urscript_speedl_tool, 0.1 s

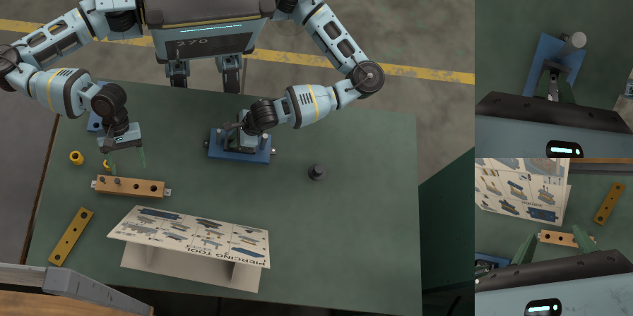R -235 1279 437, 14 81 -56, -97 0 -24, 71. L 66 1433 583, -38 93 -2, -3 0 100, 17. Base. Camera 2349, 5 94 34, 100 -5 0

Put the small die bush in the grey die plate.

speedl(in_tool([0.000, 0.000, 0.000, 0.00, 0.00, 0.00]), a=5) # right
rq_move(90) # right
speedl(in_tool([-0.001, 0.000, 0.008, 0.00, 0.00, 0.00]), a=5) # left
rq_move(182) # left
set_base([0.000, 0.000, 0.00])
